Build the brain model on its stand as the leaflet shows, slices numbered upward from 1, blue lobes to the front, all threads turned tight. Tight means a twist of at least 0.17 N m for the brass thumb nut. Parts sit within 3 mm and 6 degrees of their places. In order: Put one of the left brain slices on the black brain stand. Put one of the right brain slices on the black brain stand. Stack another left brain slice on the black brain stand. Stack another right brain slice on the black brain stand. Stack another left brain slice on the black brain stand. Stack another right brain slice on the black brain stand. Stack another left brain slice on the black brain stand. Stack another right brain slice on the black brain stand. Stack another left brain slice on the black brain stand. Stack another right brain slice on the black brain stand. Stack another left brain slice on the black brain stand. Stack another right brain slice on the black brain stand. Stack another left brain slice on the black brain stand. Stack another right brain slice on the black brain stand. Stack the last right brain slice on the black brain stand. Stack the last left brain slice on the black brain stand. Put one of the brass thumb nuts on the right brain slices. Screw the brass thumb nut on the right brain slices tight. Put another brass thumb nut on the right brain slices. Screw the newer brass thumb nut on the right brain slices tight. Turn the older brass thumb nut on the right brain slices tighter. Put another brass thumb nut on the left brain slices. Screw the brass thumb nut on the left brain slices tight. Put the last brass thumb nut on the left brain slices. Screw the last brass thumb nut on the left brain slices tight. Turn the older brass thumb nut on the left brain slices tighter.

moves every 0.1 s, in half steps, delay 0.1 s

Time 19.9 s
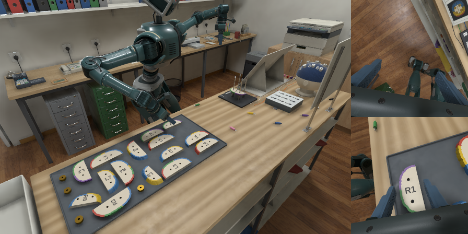C533 R493648468553577535556499417056e401579480 L582590635501600500488500401110e543557697

R498526502502500500500
R498522500
R500512500
hold
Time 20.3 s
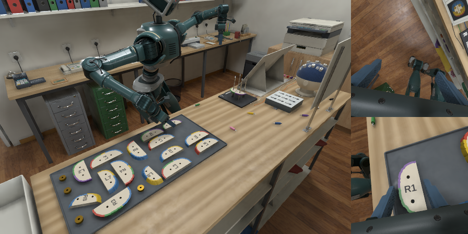C533 R493653469553576536556500417056e402580479 L582590635501600500488500401110e543557697

hold
R500500500500500500460
R500500500500500500460
R500500500500500500460
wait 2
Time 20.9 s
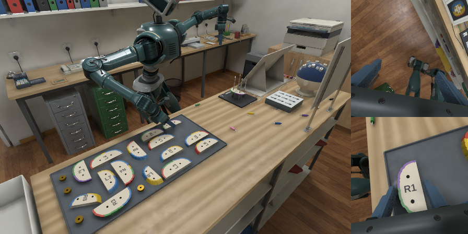C533 R493654469553576536556500417052e402580479 L582590635501600500488500401110e543557697

R500500500500500500460
R500496500500500500490
R504476500500500500490
R514458502500502500490
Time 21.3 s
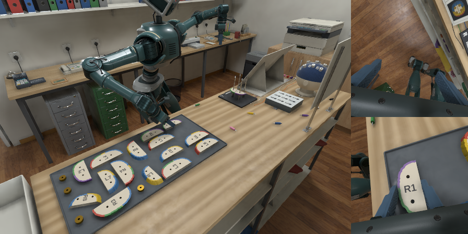C533 R493653469553576536556500417047e402580479 L582590635501600500488500401110e543557697

R548456505500512500500e514492484
R586462508500524500500e531490461
R610466509500530500500e552484441
R620466511500532500500e572484430
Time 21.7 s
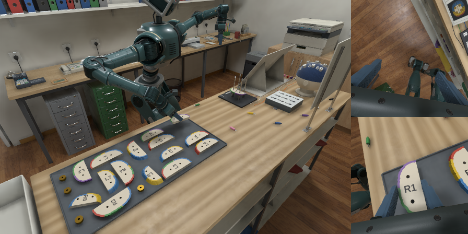C533 R507644470557577529545500411047e405577475 L582590635501600500488500401110e543557697

R620464515500534500500e582490432
R615464519500534498500
R609466523500534498500
R603466527500534500500
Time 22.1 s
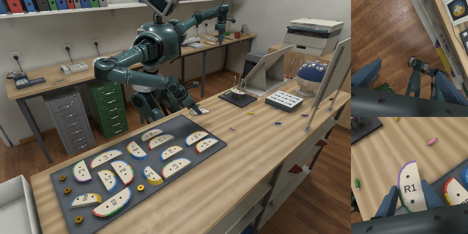C533 R533636473562577514522500402047e423575460 L582590635501600500488500401110e543557697

R599464533500536500500
R597462543500538498500
R594458558500542498500
R584456572500544500500e668472496
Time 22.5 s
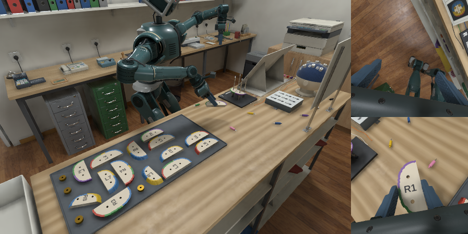C533 R555628482564577496494500400047e450573450 L582590635501600500488500401110e543557697

R570456586500546500500
R553456599500544500500
R539458609500542500500
R535460611500542500500e664468592
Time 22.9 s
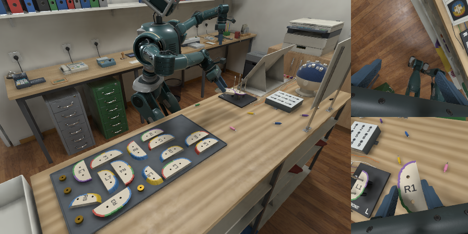C533 R569618502559577475462500408047e489567453 L582590635501600500488500401110e543558697

R541466609500540500500e647472608
R555474605500536500500e625480621
R571488600500532500500
R586498592500526498500
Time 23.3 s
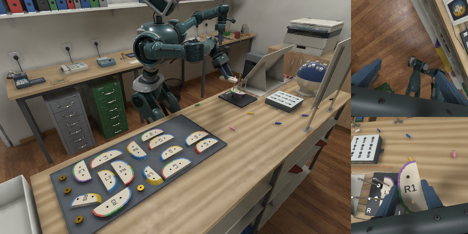C533 R580611526549577459436500423047e521561476 L582590635501600500488500401110e543557697

R590506580500522498500
R588508568500518498500
R575508556500514498500
R557506543500508498500
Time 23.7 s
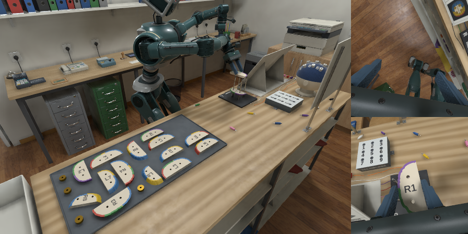C533 R599612543541577450423499436047e537564503 L582590635501600500488500401110e543557697

R537504527500504498500
R518502510
hold
hold
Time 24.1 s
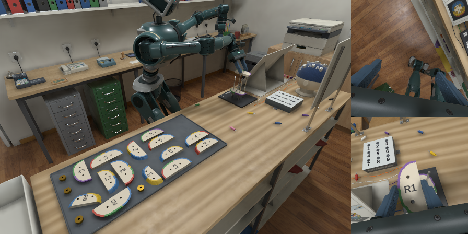C533 R606613547539576449421500439047e540565515 L582590635501600500488500401110e543557697

R500500500
R500500500
R504502496
R506504492500502500500
R504506492
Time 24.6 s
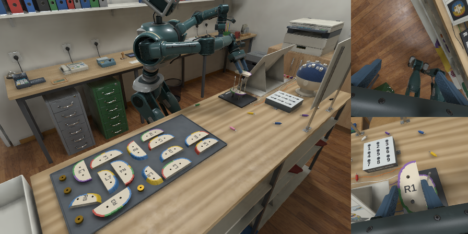C533 R606613547540576449421500439047e540565515 L582590635501600500488500401110e543557697

R502508496
R500510498
R500512500
R500512500
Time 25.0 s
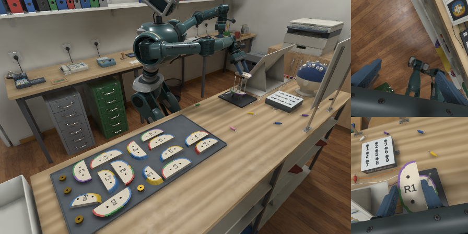C533 R607615546539576449421500439047e540566515 L582590635501600500488500401110e543557697

R500510502
R500510500
R500512500
R500508500
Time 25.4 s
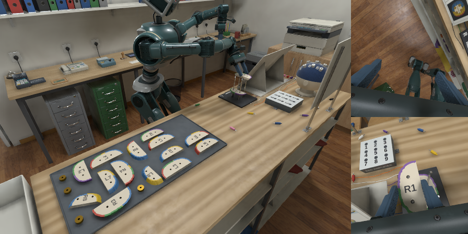C533 R607617546539576449421500439047e540568515 L582590635501600500488500401110e543557697

hold
R500500500
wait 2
R500520500
R500544500
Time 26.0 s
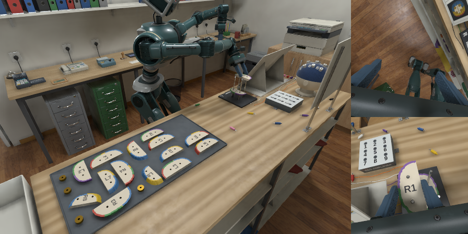C533 R607619546539576449421500439047e540568515 L582590635501600500488500401110e543557697

R500560502
R498568502
R498564500502500500500
R500554500
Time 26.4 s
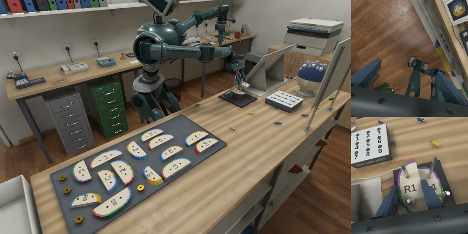C533 R607633546539576449420500439047e540575516 L582590635501600500488500401110e543557697

R500538500
R498524500
hold
R500502500
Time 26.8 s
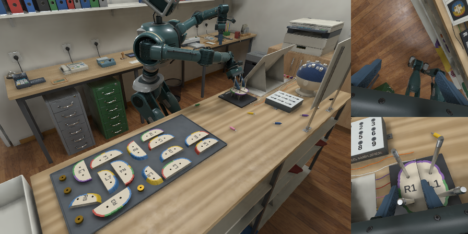C533 R607640546539577449420500439047e540580517 L582590635501600500488500401110e543557697

hold
hold
R500500500500500500511
hold
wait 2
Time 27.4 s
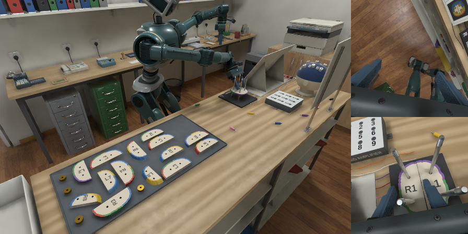C533 R607640546539577449421500439058e540580517 L582590635501600500488500401110e543557697

R500488500
R500466500
R500440500
R500420500
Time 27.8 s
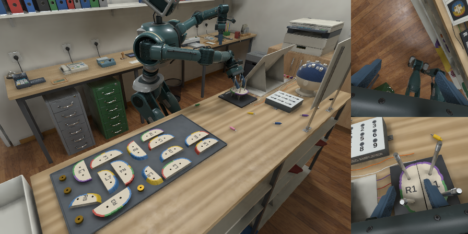C533 R607637546539577449421500439058e540578516 L582590635501600500488500401110e543557697

R500408498
R498404496
R475424477
R437462446
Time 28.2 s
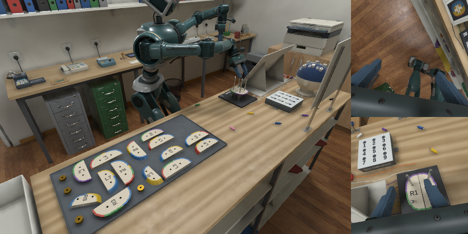C533 R606617546539577450421501439058e540568514 L582590635501600500488500401110e543557697

R414490420502500502500
R412504408504502504500e455490387
R415512404506502506500
R419520402508502508500
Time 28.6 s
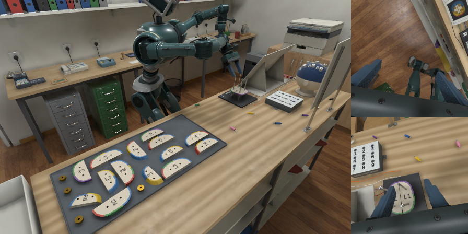C533 R590612530539578451421501439058e532563492 L582590635501600500488500401110e543557697

R421522398508502510500
R421522396508502510500
R421522398508502510500
R421522400508500508500e388508419
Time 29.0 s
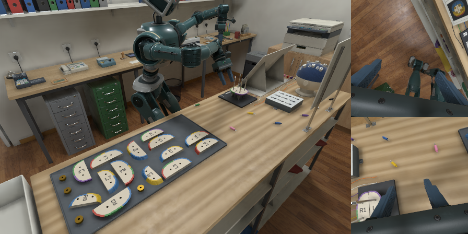C533 R573616508534583456420501440058e515565469 L582590635501600500488500401110e543557697

R423520400508500508500e378506429
R423518400508502508500
R421520400508502508500
R419520402510502508500
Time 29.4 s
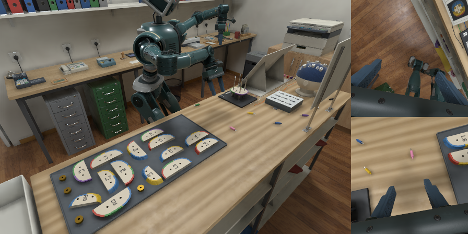C533 R555620486530587461420500440058e488568453 L582590635501600500488500401110e543557697

R418518406510502508500
R416518408508502508500
R412518412508500508500
R408518416508500508500
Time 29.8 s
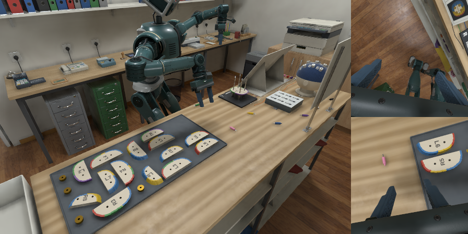C533 R537625465524591468420501441058e456571449 L582590635501600500488500401110e543557697

R404518418508502508500
R400518421508502508500e393512543
R398520427508500508500e405512546
R396520431508500508500e413512550
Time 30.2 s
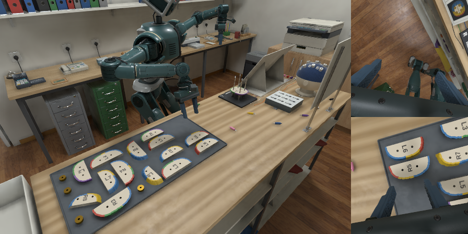C533 R515629447519595474419500441058e429574457 L582590635501600500488500401110e543558697

R392518435508502508500e425506550
R390518439508502508500e435506550
R388518443508500508500e445506547
R387518445508500508500e455502543
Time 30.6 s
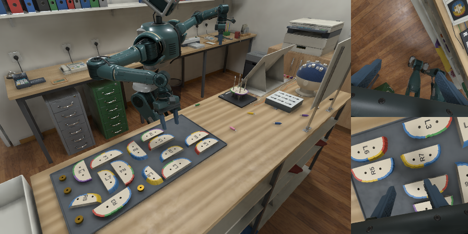C533 R491633433514597481419500442058e412576468 L582590635500600500488500401110e543557697

R383520447508500508500e465498537
R383520449508502508500e473500531
R383518449508502508500e479498525
R385518451508500508500e488500514
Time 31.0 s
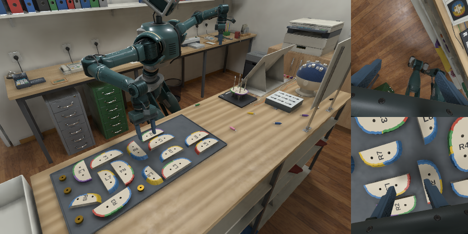C533 R465638421509599488419500442058e404576477 L582590635501600500488500401110e543557697

R385518451508500508500e496500504
R385518451508500508500e500500500
R389518453508500508500e508500490
R403516457508500508500e516504482
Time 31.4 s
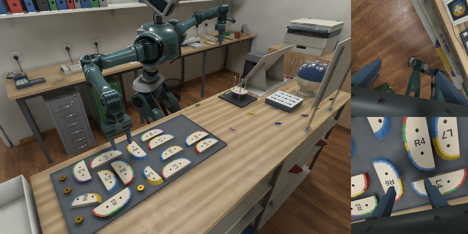C533 R439642410504600495418500442058e402576479 L582590635501600500488500401110e543558697

R425520466506500506500
R451524477502500504500
R472520489500500504500
R490508496
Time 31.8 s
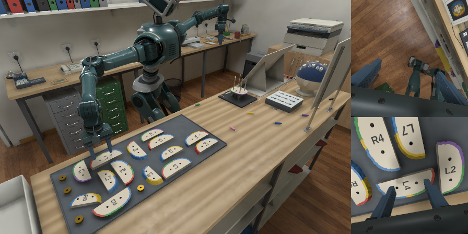C533 R421646403501600500418501442058e405577475 L582590635501600500488500401110e543558697

R500502498
hold
hold
B498498500
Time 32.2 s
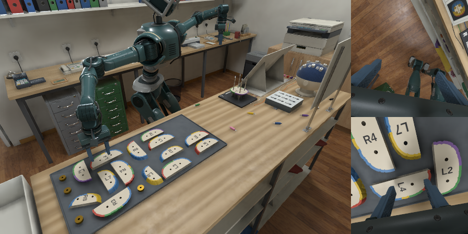C533 R420648403500600500418500442058e406577475 L582590635501600500488500401110e543558697

B494492500
B488483500
B484476500
B481472500
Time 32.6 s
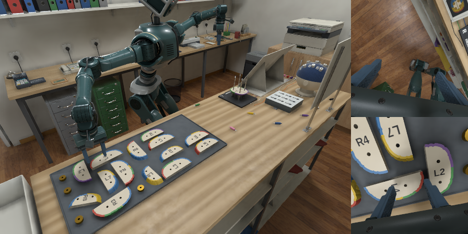C533 R415647399499600500418499442058e402577472 L577590632500600500488500401110e540558694

B480472500
B482475500
B486480500
B492488500
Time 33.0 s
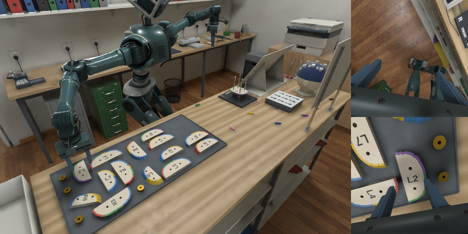C533 R403648390500600500418500442058e390577463 L565590623501600500488500401110e528558685

hold
hold
hold
hold
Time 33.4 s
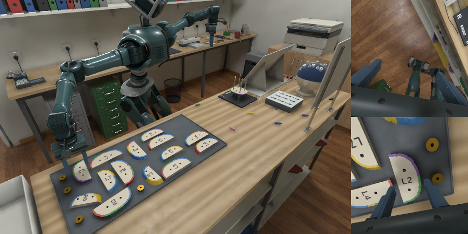C533 R402647389500600500418500442058e387577461 L564590622501600500488500401110e525558683

hold
hold
R488510488496500504500
R475522479494500508500
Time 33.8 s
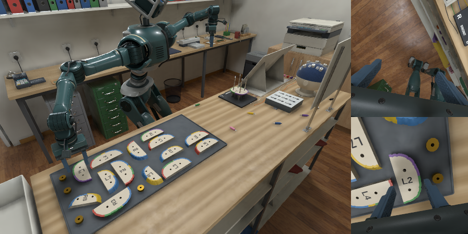C533 R402648388499600500418499442058e387577461 L564590622501600500488500401110e525558683

R480526483494500508500
R488522490496500506500
R494514494
R496508496
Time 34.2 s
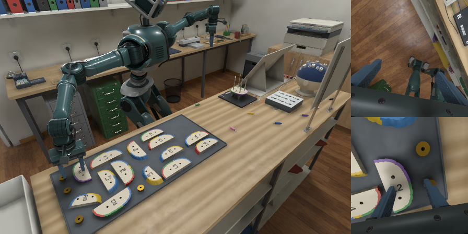C533 R398653385494600496418493443058e389578459 L564590621501600500488500401110e525558683

R494504494
R490502494
R498492500500500498500
R508484506502500498500
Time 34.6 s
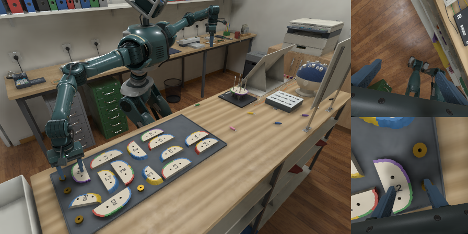C533 R397653384494600496418493442058e390579458 L564590621501600500488500401110e525558683

R520482515506500494500
R527488519508502492500
R518494514504502494500
hold
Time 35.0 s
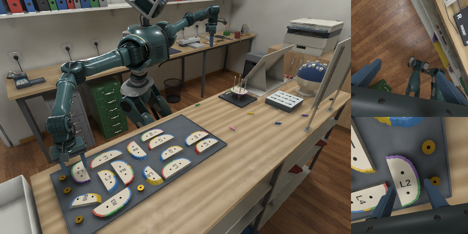C533 R401650387499600500418499443058e389577459 L564590621501600500488500401110e525558683

hold
hold
R502512498500498500505
R502524498e506518494
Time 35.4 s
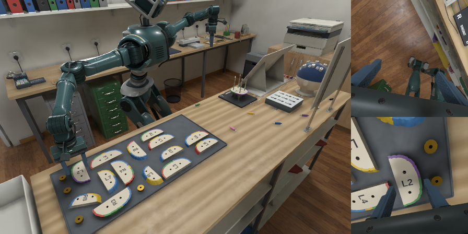C533 R401650387500600500418500443058e389577459 L564590621501600500488500401110e525558683

R500526500
R500522500
R500512500
hold
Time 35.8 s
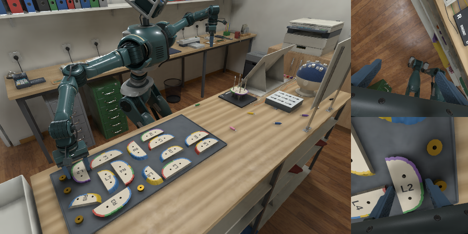C533 R401655387500600500418500442063e390580459 L563590621501600500488500401110e525558683

hold
R500500500500500500460
R500500500500500500460
R500500500500500500460
R500500500500500500490
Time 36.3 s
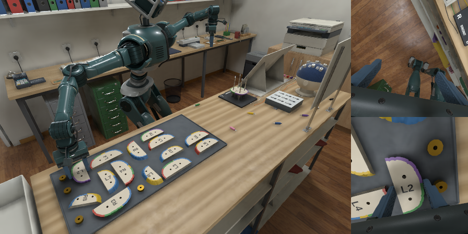C533 R401655387500600500418500442054e390580459 L564590621501600500488500401110e525558683

R500496500500500500490
R502476502500500500490
R512458508
R541458527
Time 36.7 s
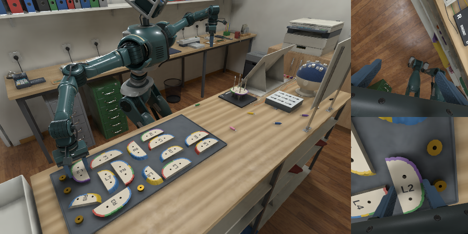C533 R402653387500600500418500442053e389579459 L563590621501600500488500401110e525558683

R571466548
R590470562e479488525
R600470569502500498500e484494518
R606470571e496492504
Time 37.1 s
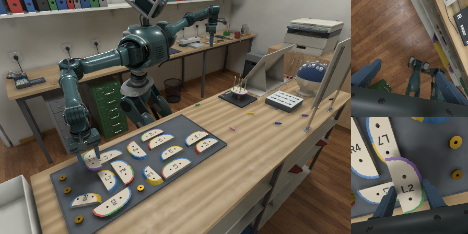C533 R415645396499600499418499442053e385575464 L564590621501600500488500401110e525558683

R606472571e502488496
R606472573e510494488
R606472573502498500500e515498480
R604472573e525500471
